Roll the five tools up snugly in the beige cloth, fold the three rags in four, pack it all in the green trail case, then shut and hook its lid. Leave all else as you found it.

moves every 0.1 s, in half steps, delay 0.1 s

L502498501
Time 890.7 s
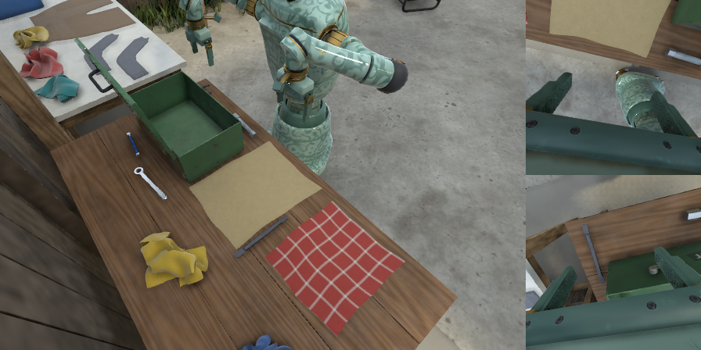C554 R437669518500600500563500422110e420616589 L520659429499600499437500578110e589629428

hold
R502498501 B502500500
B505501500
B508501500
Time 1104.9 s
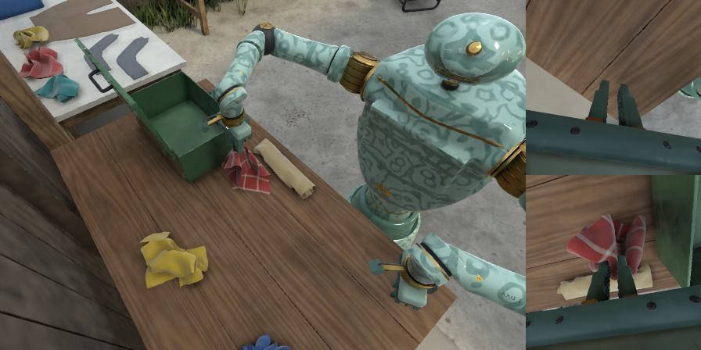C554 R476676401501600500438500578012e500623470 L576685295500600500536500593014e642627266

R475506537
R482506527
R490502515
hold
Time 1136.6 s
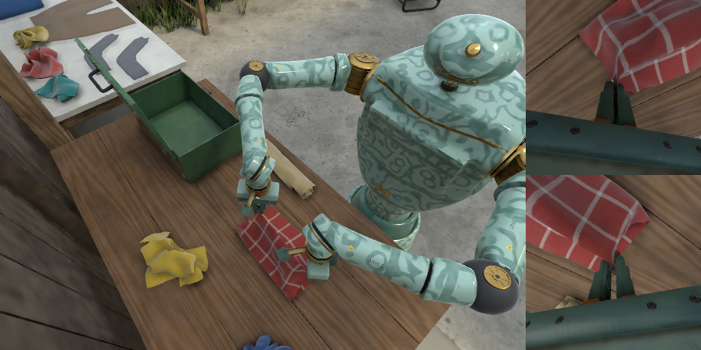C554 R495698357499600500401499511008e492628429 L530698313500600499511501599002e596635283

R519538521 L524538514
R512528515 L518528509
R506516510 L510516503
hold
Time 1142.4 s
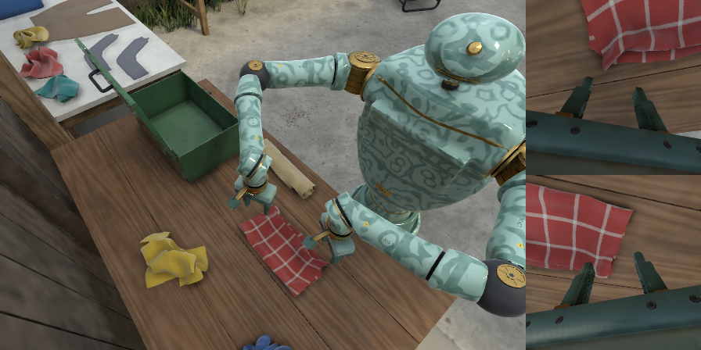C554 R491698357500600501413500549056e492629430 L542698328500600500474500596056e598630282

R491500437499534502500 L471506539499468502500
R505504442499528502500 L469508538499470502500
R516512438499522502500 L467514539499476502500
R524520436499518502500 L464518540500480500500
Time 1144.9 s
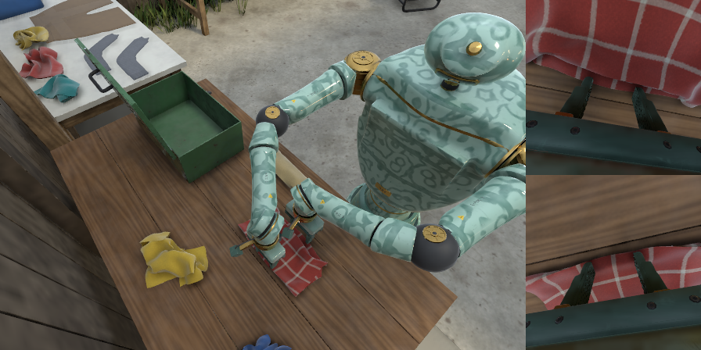C554 R499713326500600500437500578056e504642397 L526713347500600500438500578056e580637303

R502500501 L500502500
R500504500 L499504502
R500506500 L502504501
R502506501 L502504501
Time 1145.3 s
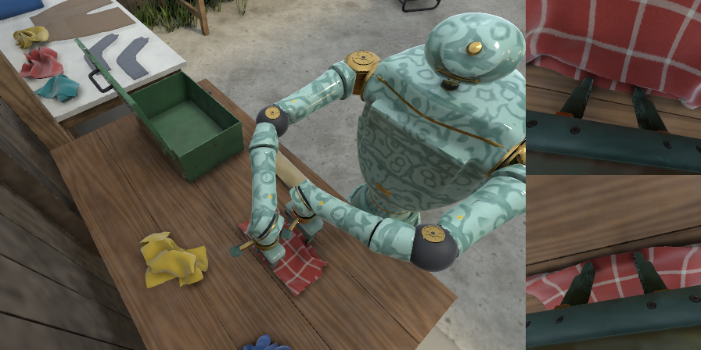C554 R499714326500600500437500578056e504642397 L525714347501600500437500578056e580638303

R502504501 L500504500
R500504500500500500493 L500504500500500500492
R500506500
R500506500
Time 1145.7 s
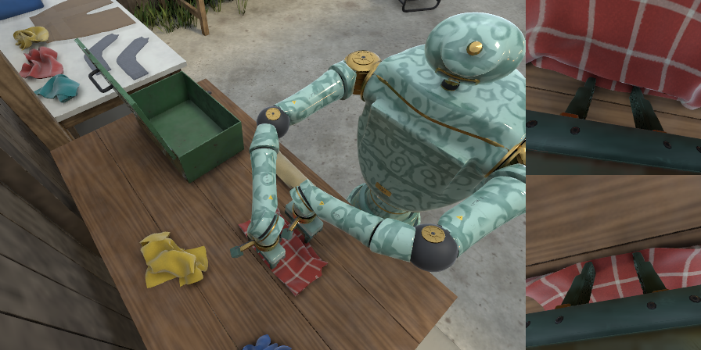C554 R499715326500600500437500578049e504643396 L525714347500600500438500578048e580638303

R499508502 L503506499
R501506503500500500493 L503506499498500499493
hold
R500506500500500500492 L500504500500500500493
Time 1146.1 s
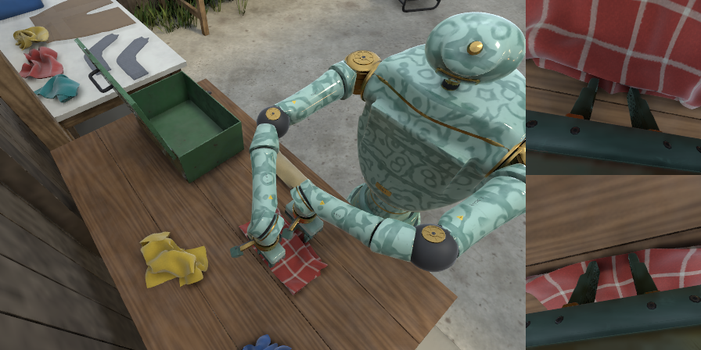C554 R499715326500600500437500578042e504643396 L525714347500600500438500578041e580638303

hold
R500506500500500500493 L501504498499500497493
hold
R499504502500500500492 L500506500500500500493
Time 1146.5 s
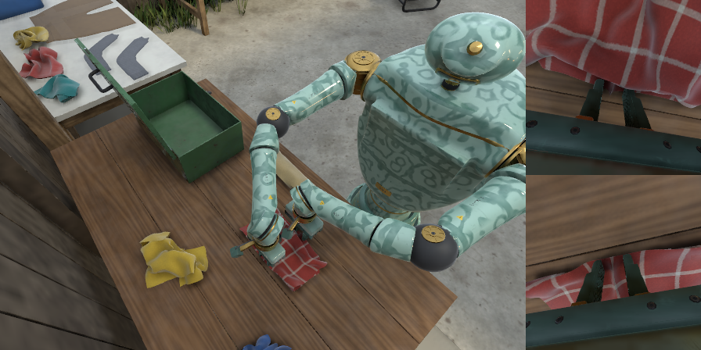C554 R499715326500600500437500578028e504643396 L525714347500600500438500578027e580638303

hold
R502506501500500500493 L503504499500500500492
hold
R502506501500500500493 L501504498499500497493
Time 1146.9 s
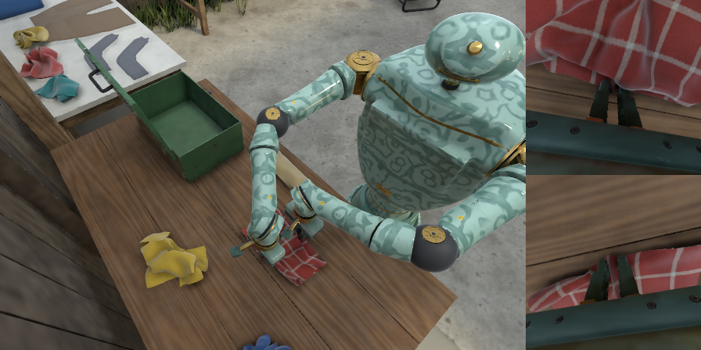C554 R499715326500600500438500578015e504643397 L525714347499600500438500578013e580638303

R500504500500500500493 L501504498499498497493
L500504500500500500495
R500506500 L500506500500500500500
hold
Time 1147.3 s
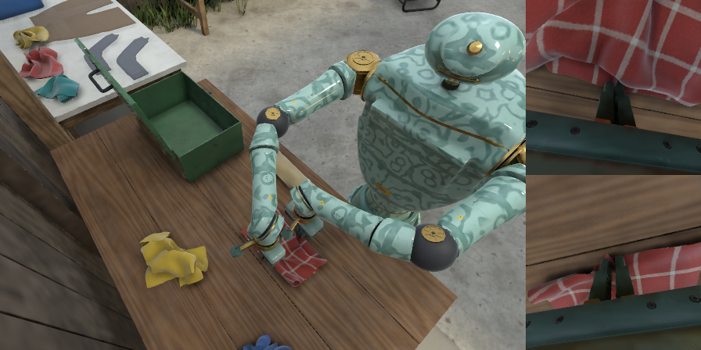C554 R500715326500600500438500578008e504643397 L525714347500600500438500578002e580638303

L502504501
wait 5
L500506500
R498504499
L502504501
hold
R499506502
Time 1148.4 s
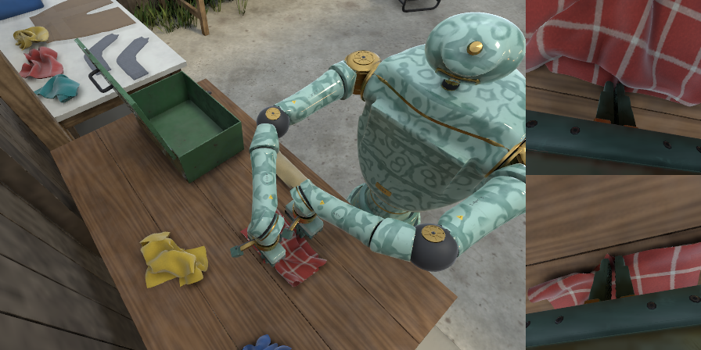C554 R500715326500600500438500578007e504643397 L525714347500600500437500578002e580638303

hold
hold
L500506500
hold
hold
L502504501
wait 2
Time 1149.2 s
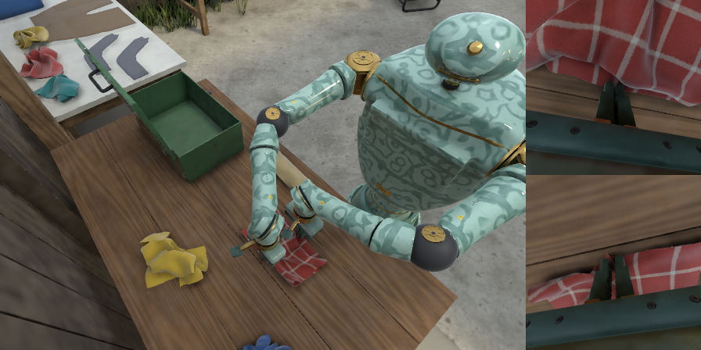C554 R500715326500600500438500578007e504643397 L525714347500600500437500578002e580638303

hold
hold
L500506500
hold
hold
L502504501
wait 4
L500506500
hold
hold
L502504501
hold
hold
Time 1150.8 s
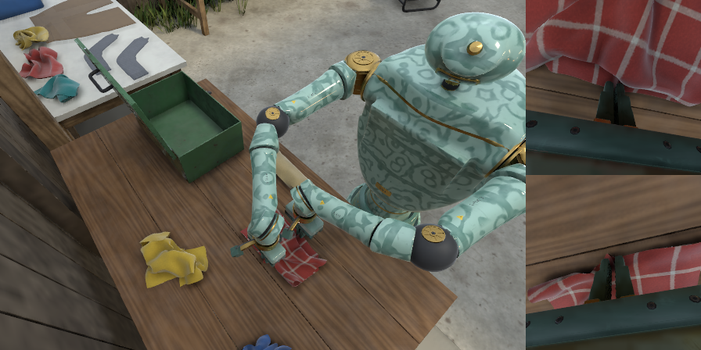C554 R500715326500600500438501578007e504643397 L525714347500600500437500578002e580638303

L500506500
hold
hold
L502504501
hold
hold
L500506500
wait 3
L502504501
hold
hold
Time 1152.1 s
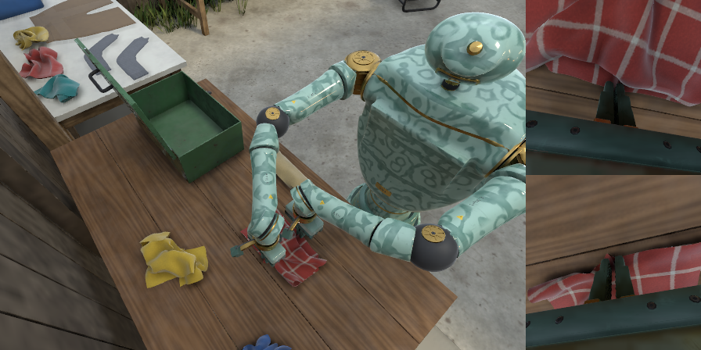C554 R500715326500600500438500578007e504643397 L525714347500600500437500578002e580638303

L502506501
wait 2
R498500499 L500500500
R500492500 L500494500
R500484500 L502484501
R499476502502500501495 L502476501
R501474503 L501474503
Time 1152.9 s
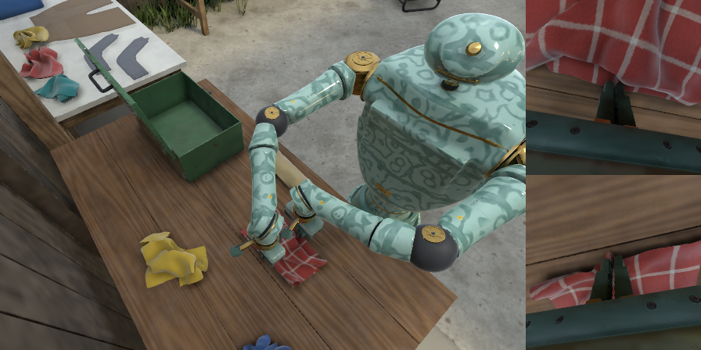C554 R499713326500600500438500578005e504642397 L525712347500600500437500578002e580637303

R502476501 L501476503
R500476500 L500476500
R500476500 L500478500
R502480501 L502482501
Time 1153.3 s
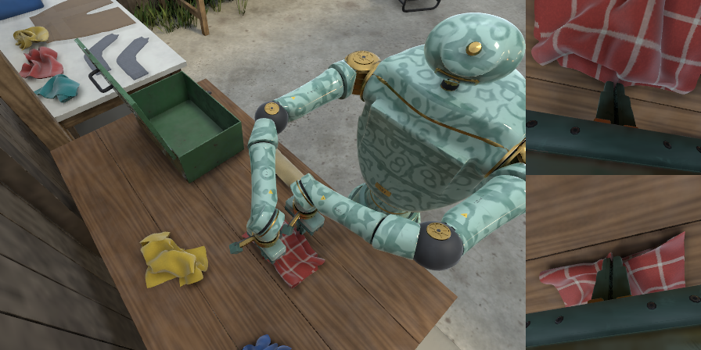C554 R499708326500600501437499578002e503638397 L525707347500600500437500578002e580634302

R502486501 L502488501
L500494500
R500498500
hold
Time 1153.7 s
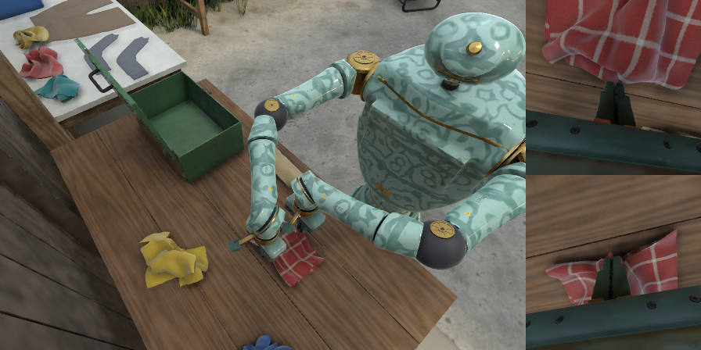C554 R499705326500600501437500578002e503637397 L525705347500600500437500578002e580632302

hold
R502482501 L502482501
R504464502 L504462502
R505448503 L505446503
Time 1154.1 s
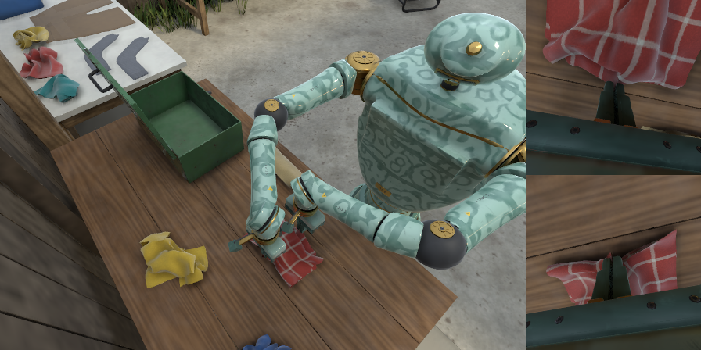C554 R499704326500600501437499578002e503636397 L525703347500600500437500578002e580631302

R506440505 L506442505
R508442506 L506442505503500499500
R512446508498500499500 L510446507
R518450514 L516450513500500500500
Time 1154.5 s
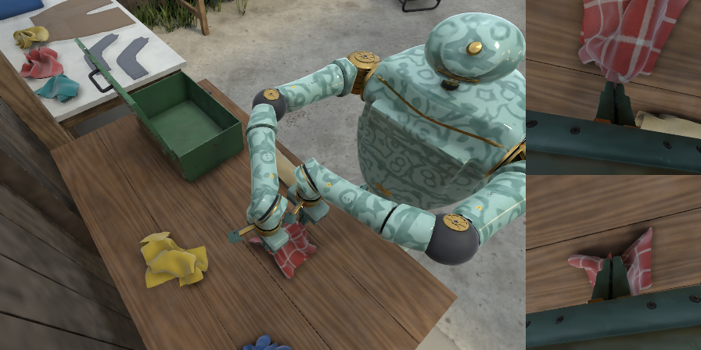C554 R500692327500600500437500578002e502629399 L526692348500600500437500578002e581623301

R524454519500500500500 L522454518
R534460526 L533458528
R538464531 L540462532
R536472527 L535472529
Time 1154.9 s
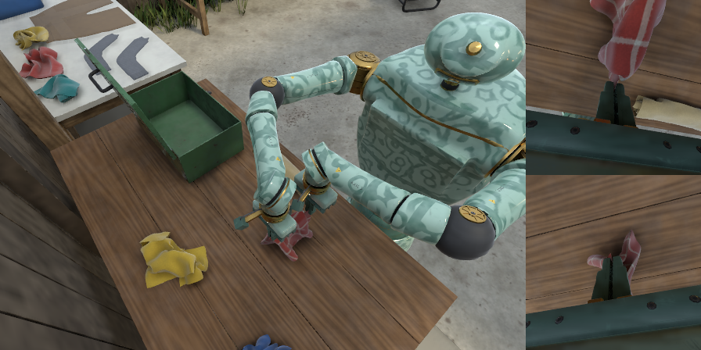C554 R505682331500600499437500578002e500623404 L531682351500600500437500578002e583616301

R528482521 L525482522
R514492512 L514492512
hold
hold
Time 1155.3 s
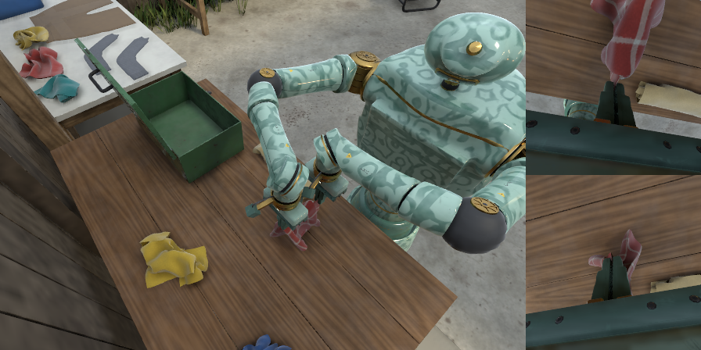C554 R511678335500600500437500578002e499620407 L537678356500600500437500578002e584611301

hold
hold
hold
R501510503 L500508504
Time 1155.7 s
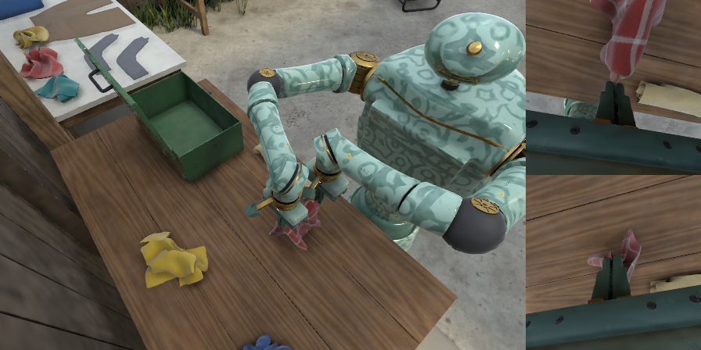C554 R511678335500600500437500578002e499620407 L537678356500600500437500578002e584611301

R499520506 L499520506
R497528510 L498530513
R495532515 L496532516
R494532521 L494530521
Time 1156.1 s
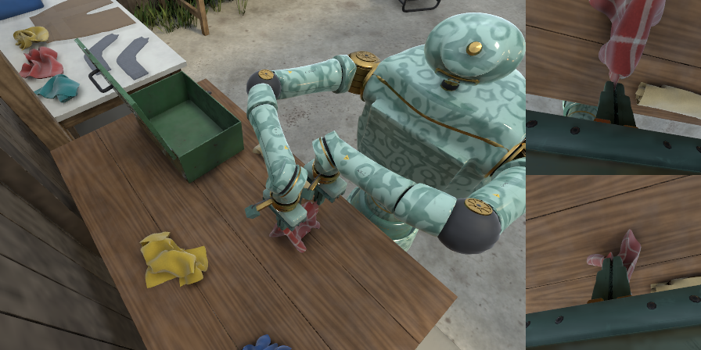C554 R511682336500600500437500578002e498623408 L537681357500600500437500578002e583613302

R493528523 L494528526
R494520521 L494522521499500502500
R494512517 L496512516
L498506508
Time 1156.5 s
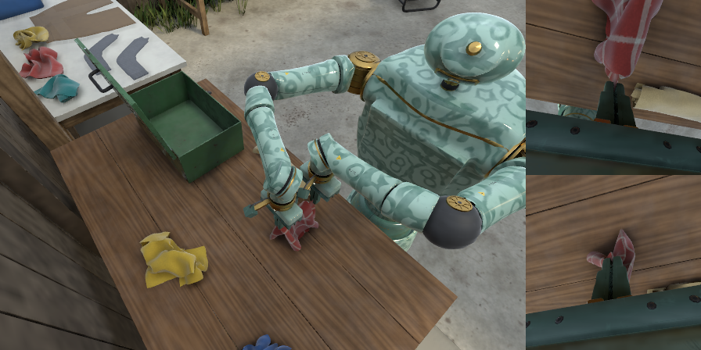C554 R509688341500600500437500578002e496626412 L535688362500600500438500578002e579617306

R501502503
hold
L502498501
hold
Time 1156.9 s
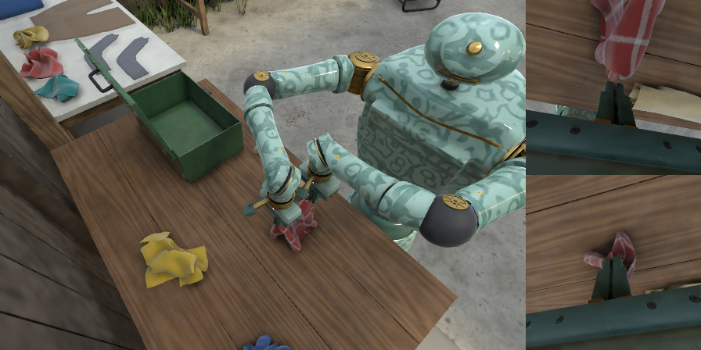C554 R509689342500600500437500578002e496627413 L534688363500600500438500578002e579618307

hold
B501497500
B504487500
B509474499
B514461499
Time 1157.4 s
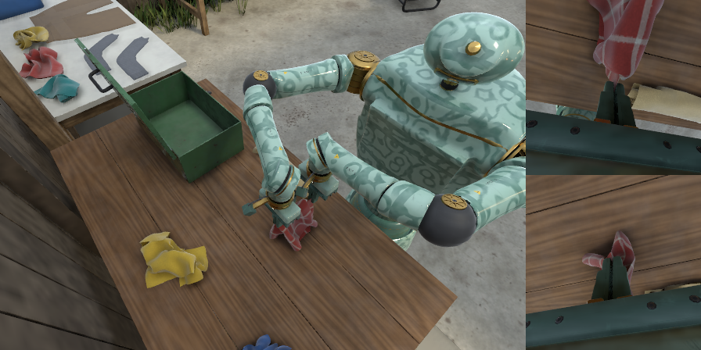C554 R507689343499600500437500578002e494626415 L533688363499600500438499578002e577617308

B517452499
B518448499
B517449499
B515454499
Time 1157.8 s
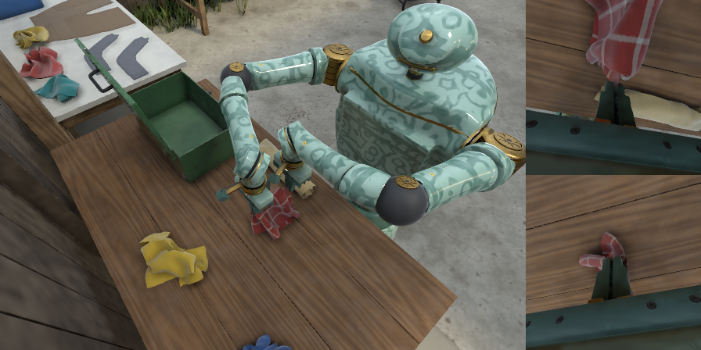C554 R489689354500600500438500578002e477627426 L515688375500600500438500578002e559618319

B512464499
B508478499
hold
hold
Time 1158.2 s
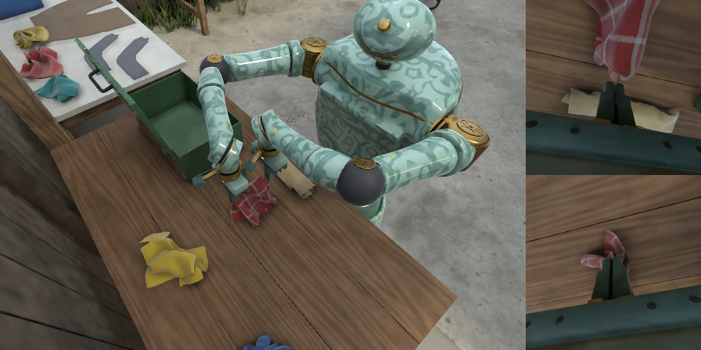C554 R475689363500600499438501578002e463627435 L501689384500600500438500578002e545617328

hold
hold
hold
hold
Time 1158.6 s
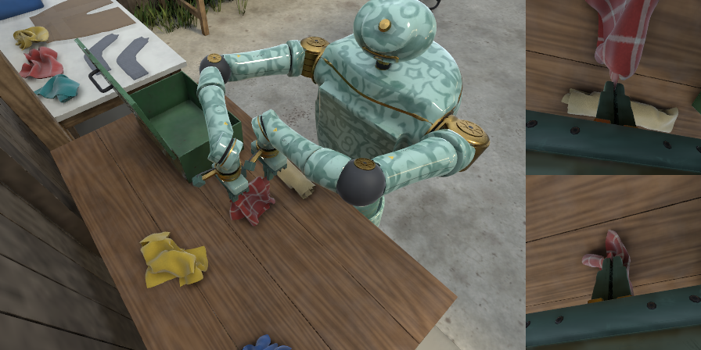C554 R475689363500600500438500578002e463626435 L501688384500600500438500578002e545617328

hold
hold
hold
R494502508 L494502508
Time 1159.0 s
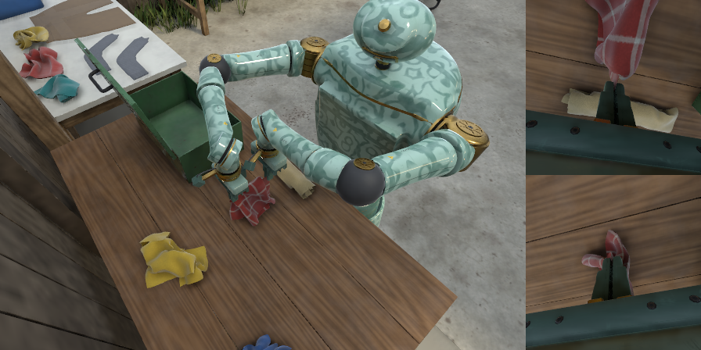C554 R475689363500600500438500578002e463627435 L501688384500600500438500579002e545617328

R486506518 L486506518
R481512529 L479512528
R477516533 L477518531
R475520532 L476520530500498500500
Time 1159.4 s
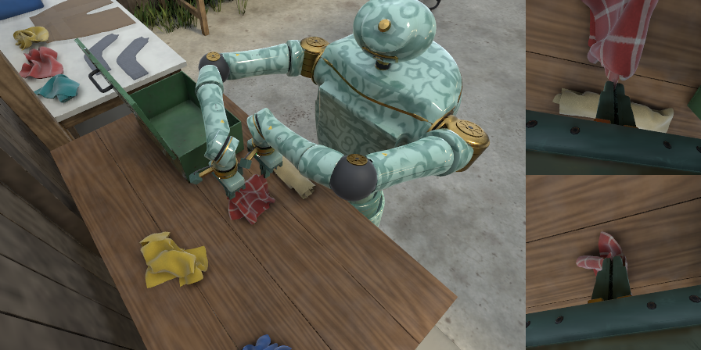C554 R472691367500600500438500578002e462627438 L498690388500600500438500578002e543619332

R477522531 L476522530
R478526529 L478524529
R479528528500498500500 L479528528
R480530526 L480530526
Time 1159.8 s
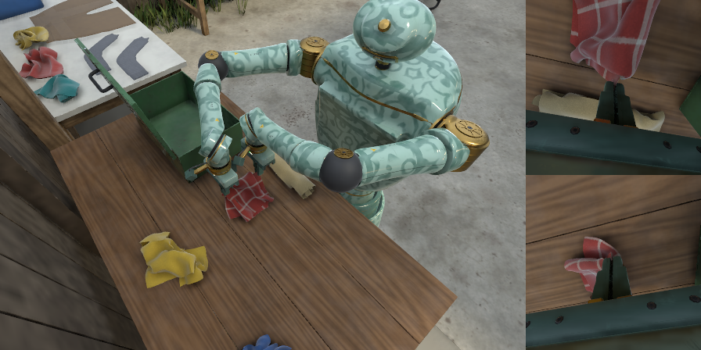C554 R467696374500600500438500578002e460630445 L493696395501600500437500578002e539624340

R481530524 L482532527
R484532523 L483532525
R484534523 L485534521
R486532520 L486532518e495546522
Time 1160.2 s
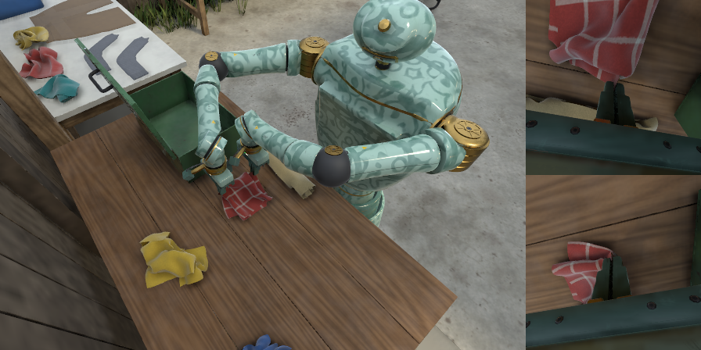C554 R463703379500600500437500578002e460633450 L489703400501600500437500578002e537630347

R487530516 L489530517499502502500e502578514
R492524512 L493524514e508594511
R495518509 L495520506e512586511
R497510505 L497512501499498502500e510552507
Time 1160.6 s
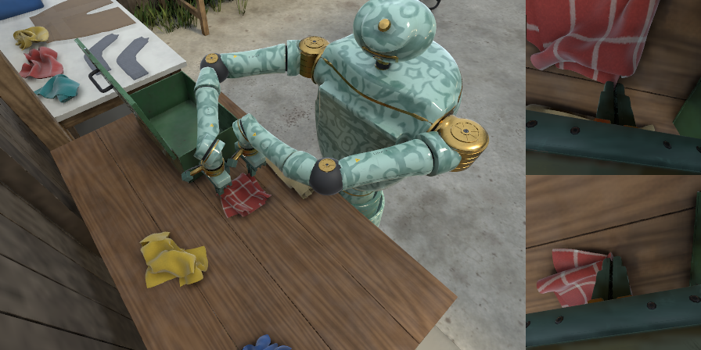C554 R460710382500600500437500578002e459637453 L486709403500600500438500578002e537644351

Le504518502
hold
hold
R500498500500500500540 L502498501500500500540
